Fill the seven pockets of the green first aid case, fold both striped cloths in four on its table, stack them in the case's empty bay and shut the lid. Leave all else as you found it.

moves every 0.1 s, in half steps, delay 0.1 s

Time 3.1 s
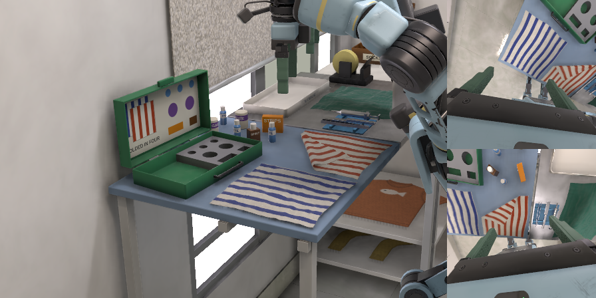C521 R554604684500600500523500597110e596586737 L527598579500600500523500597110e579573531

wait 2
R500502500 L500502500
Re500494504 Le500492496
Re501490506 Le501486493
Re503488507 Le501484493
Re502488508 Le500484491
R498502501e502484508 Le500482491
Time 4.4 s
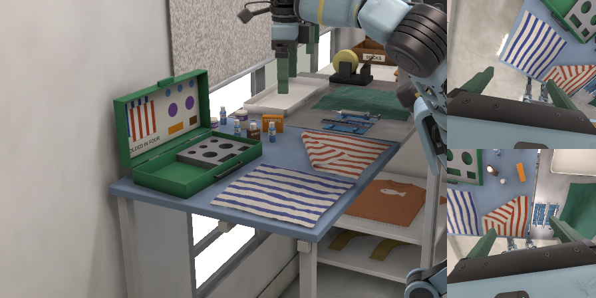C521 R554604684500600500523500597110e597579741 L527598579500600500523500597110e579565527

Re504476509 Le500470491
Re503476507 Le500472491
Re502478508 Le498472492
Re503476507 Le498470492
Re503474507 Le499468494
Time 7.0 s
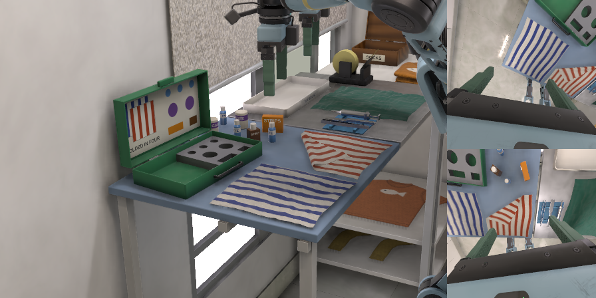C521 R552604678500600499528501596110e601562737 L520598575500600500528500596110e569544516

B506534478
B507535478
B507535478
B506533478
B506531480
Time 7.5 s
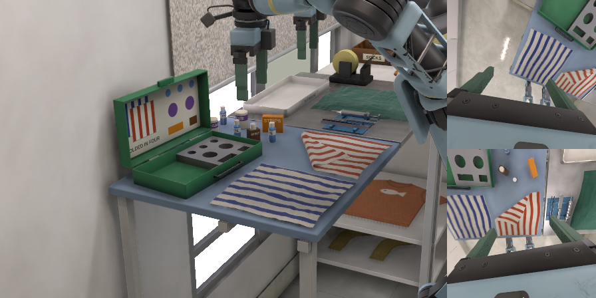C521 R548604669500600500536501593110e602562723 L508598569500600500536500593110e551544506

B506528482
B505525484
B504520487
B503515490
B501510493
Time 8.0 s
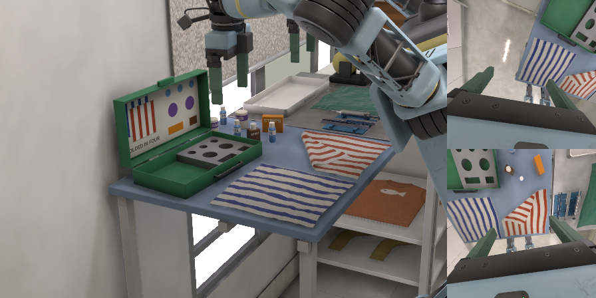C521 R544604662500600500542500591110e602562713 L497598565500600500542500591110e537544499

B500505497
hold
B500501499
B501502498
B501503498
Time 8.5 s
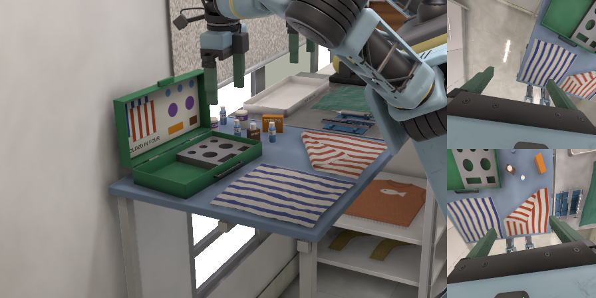C521 R544604661500600500544501590110e602562711 L496597564500600500543500590110e534544498

B501504498
B501505497
B501506497
B501506496
B501507496
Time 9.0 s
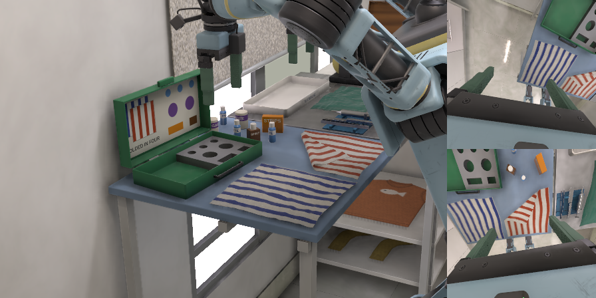C521 R544604660500600500544501590110e602562709 L494597564500600500544500590110e532544497

B501508495
B501508495
B501508494
B502509494
B502510494
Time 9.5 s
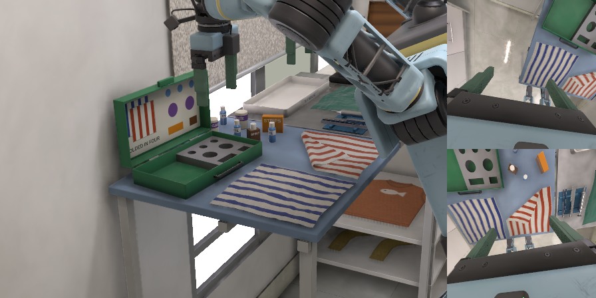C521 R543604658500600500546501589110e602562706 L491598563500600500546500589110e528544495

B502510494
B502510494
B502510493
B502510493
B502510493
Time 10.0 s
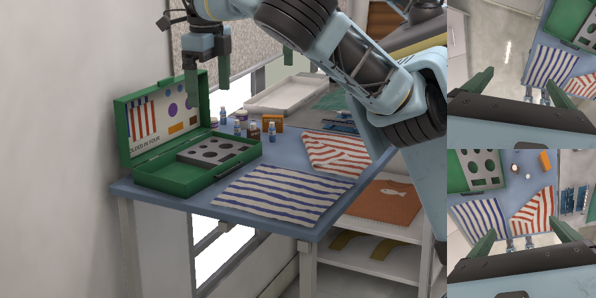C521 R541604656500600500548501588110e602562702 L487598562500600500548500588110e522544493

B501510494
B501510494
B502510494
B502510494
B502510494
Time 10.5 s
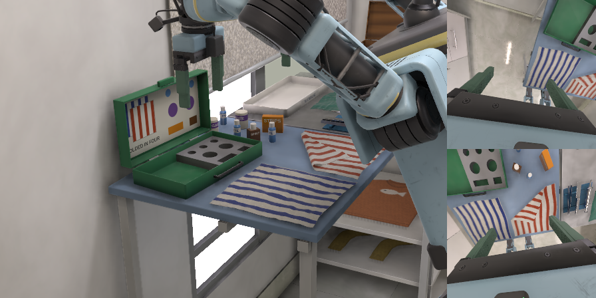C521 R540604653499600500551501586110e601562698 L484597560500600500550500587110e517544491

B502509494
B501508494
B501507495
B501507496
B501507496
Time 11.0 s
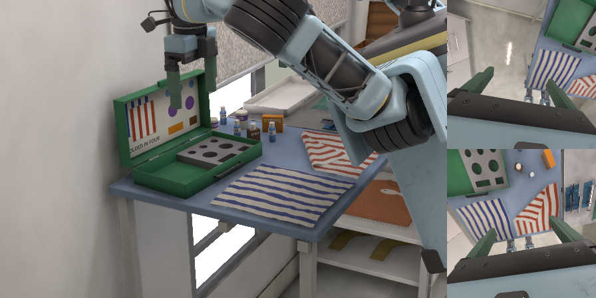C521 R538604651500600500552501585110e601562695 L480598560500600500552500585110e512544490

B501506496
R500500500 B501505497
B501504498
B501503498
hold
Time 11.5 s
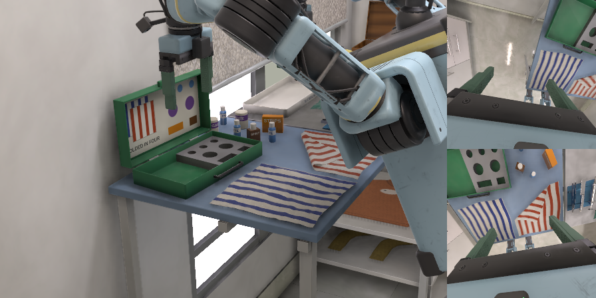C521 R537604650500600500553501584110e601562693 L478598559500600500553500585110e509544489

B500501499
hold
hold
hold
hold
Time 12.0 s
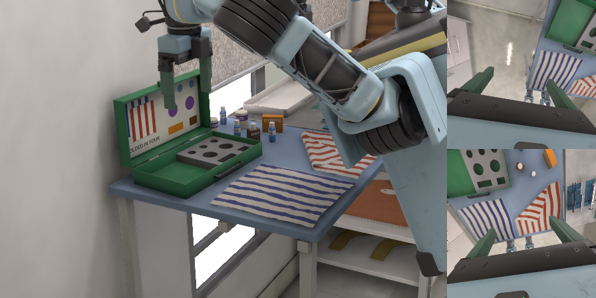C521 R537604650500600500554501584110e601562692 L477598559500600500553500585110e508544489

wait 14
R498502501500500500460
R490514511502500504460
R480528523504502505460
R464548537506502508460
R451562547508502512460
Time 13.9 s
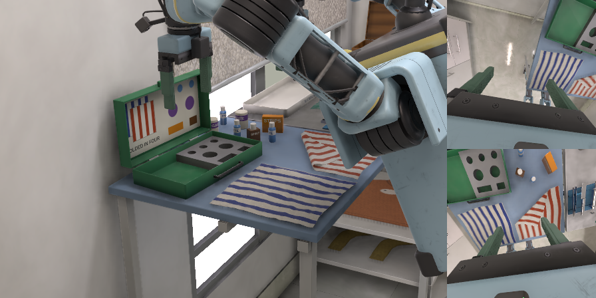C521 R534608653497600502554500584071e600563693 L478597559500600500553500585110e508544489

R446570554511504515500
R445574557511504515500e491532509
R443574558511504515500e489528505
R443572558512504516500
R443574558511502515500
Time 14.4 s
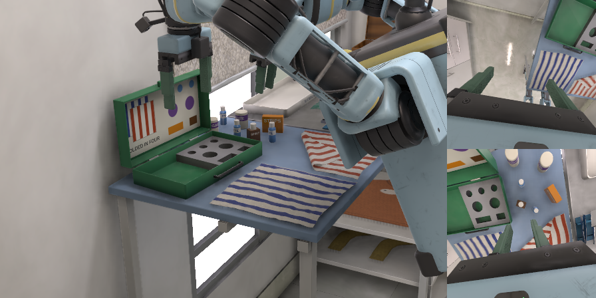C521 R518628668484598511557500582039e597572695 L477598559500600500553500585110e508544489

R445572557511502515500
R447570556511504515500
R450562550509504515500
R462548537508502512500
R476530524505500506500
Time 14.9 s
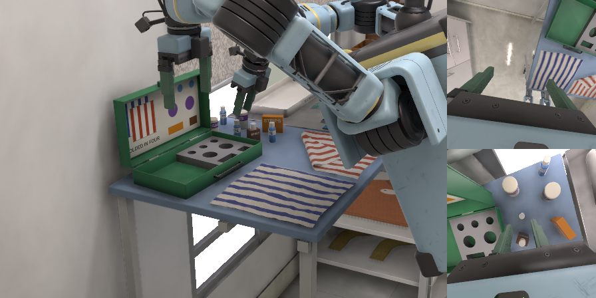C521 R504647683472594521560500580039e592584696 L477598559500600500553500585110e508544489

R488514512
R497504504501500502500
R500500500
hold
hold
R498518501
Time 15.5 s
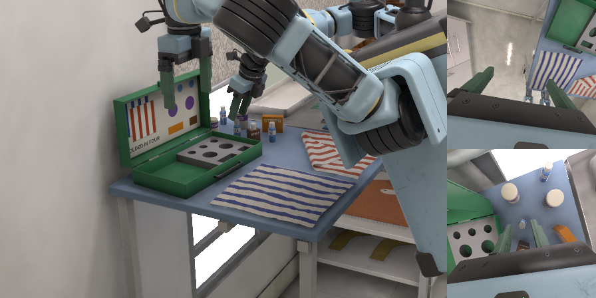C521 R501649685470593522560500580039e591586695 L477597559500600500553500585110e508544489

R498538501
R498544501
R498536501
R500522500
R500510500
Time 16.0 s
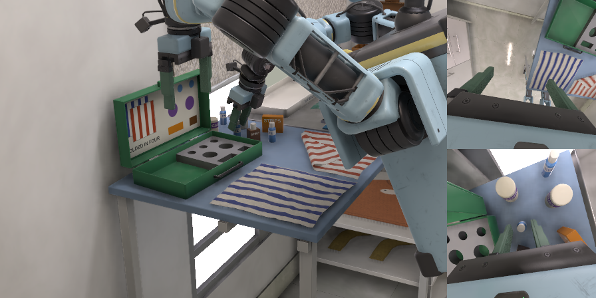C521 R501658685470593522560500580039e590590695 L477598559500600500553500585110e508544489

hold
hold
R500500500500502500479
hold
hold
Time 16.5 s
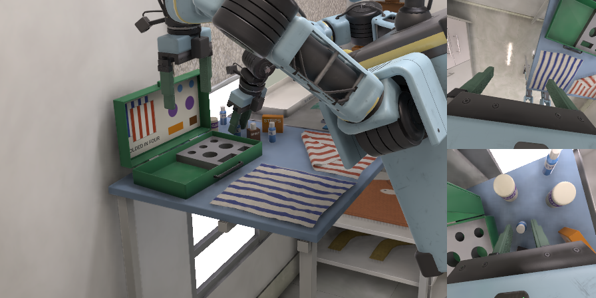C521 R501659685470593523560500580034e589591695 L477598559500600500553500585110e508544489

hold
R500496500
R500480500
R499460498e504472498
R490442489
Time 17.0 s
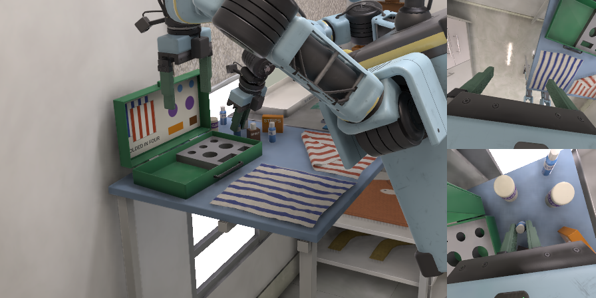C521 R501657685470593523561500580019e590590695 L477598559500600500553500585110e508544489

R479434474
R459454451
R443480430
R433498419
R432502417
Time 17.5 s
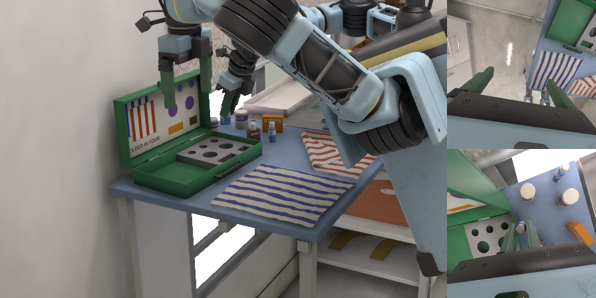C521 R493645675470593522560500580019e581584688 L478598559500600500553500585110e508544489

R432502417
R436502420
R445510431
R457518445
R472526469
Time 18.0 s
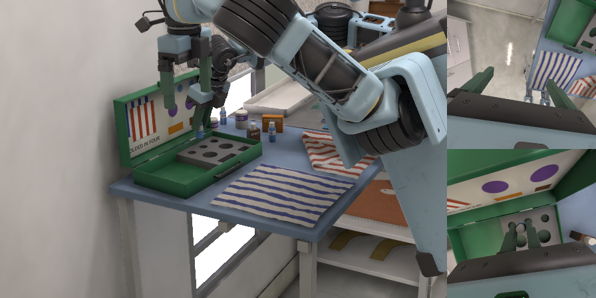C521 R475646653471593523561500580019e563587668 L477598559500600500553500585110e508544489

R488530488
R499522498
R500506500
hold
hold
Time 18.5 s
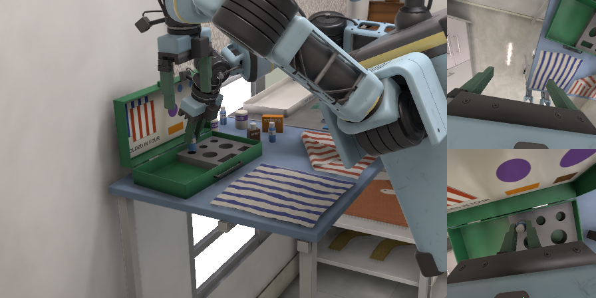C521 R472651648470593523561500580019e560591663 L477597559500600500553500585110e508544489

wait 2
R498502501
R497506499
R499512498
R499514498
R500516500
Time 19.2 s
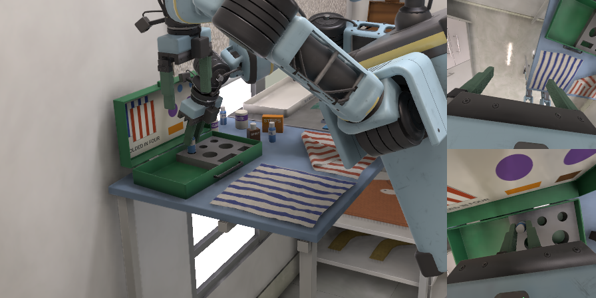C521 R471653648470593523560500580019e559592663 L477598559500600500553500585110e508544489

R500516500
R500516500
R500516500
R500512500
R500508500
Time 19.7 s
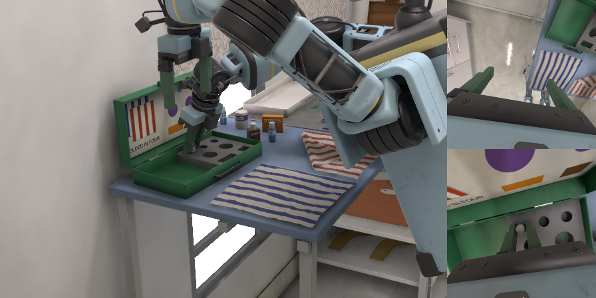C521 R471658648470593523561500580019e559594663 L477598559500600500553500585110e508544489

hold
hold
R500500500500500500509
hold
hold
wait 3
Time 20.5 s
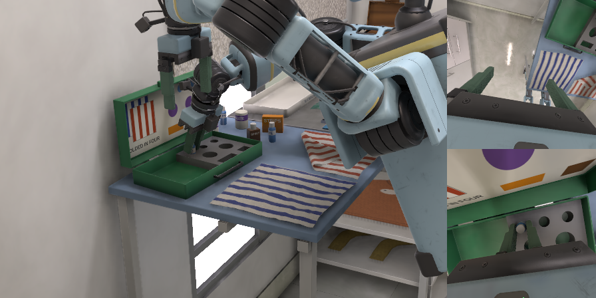C521 R471658648470593523561500580028e559595663 L477598559500600500553500585110e508544489

R500498500
R500484500
R503464501
R511444506
R524438513500500500508
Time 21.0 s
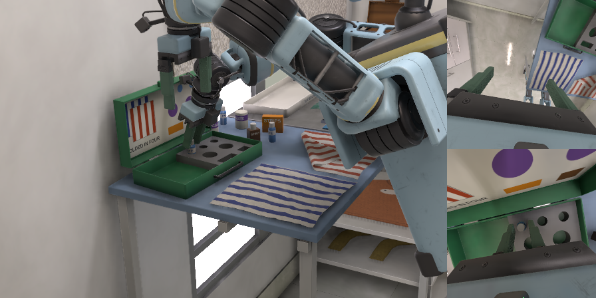C521 R472653648470593523560500580028e559592663 L477598559500600500553500585110e508544489

R548456528
R574482540e555466571
R586498548
R588504547500498500500
R591510548
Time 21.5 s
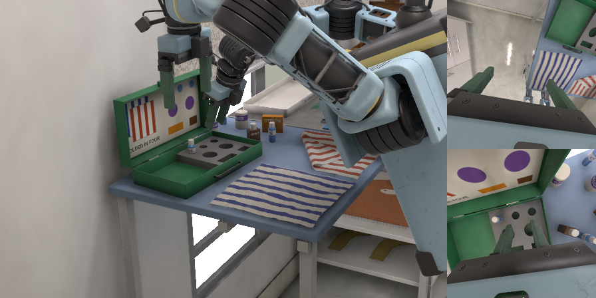C521 R489645658470593523560500580036e571583679 L477597559500600500553500585110e508544489

R589506549
R589506549
R588506547
R585506544
R576504540
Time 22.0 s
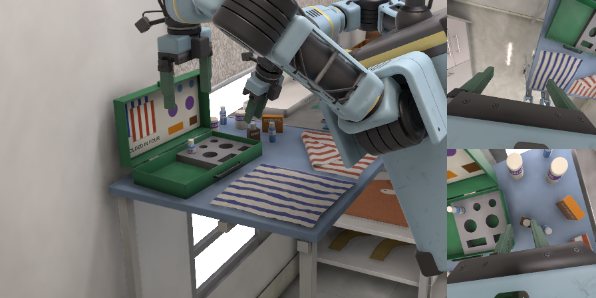C521 R514647671469592523560500580036e594582696 L477598559500600500553500585110e508544489

R556502529e557494522
R535502519
R518502509
hold
hold
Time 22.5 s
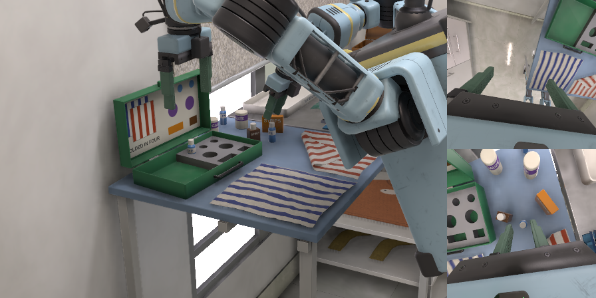C521 R525647678470593523560500580036e608582702 L477597559500600500553500585110e508544489

hold
hold
R500512500
R503526501
R503538501
R501544502
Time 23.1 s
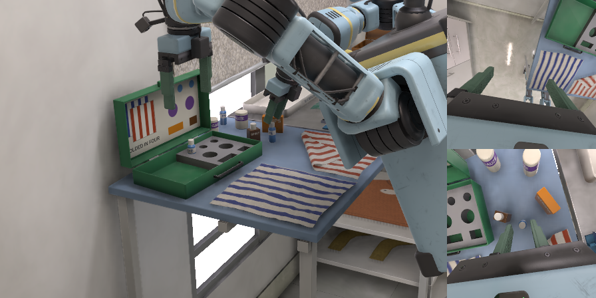C521 R525651678470593523560500580036e607583702 L477598559500600500553500585110e508544489

R500538500
R500526500
R500514500
R500506500
R500502500
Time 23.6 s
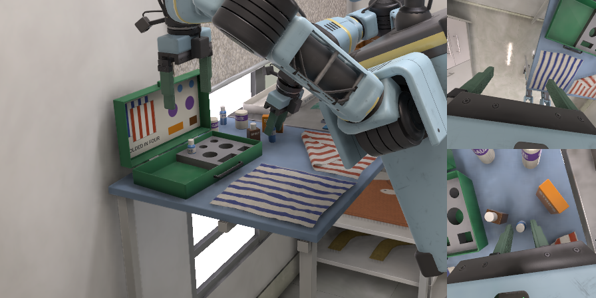C521 R525659678470593523560500580036e606588703 L477598559500600500553500585110e508544489

hold
R500500500500500500481
hold
hold
hold
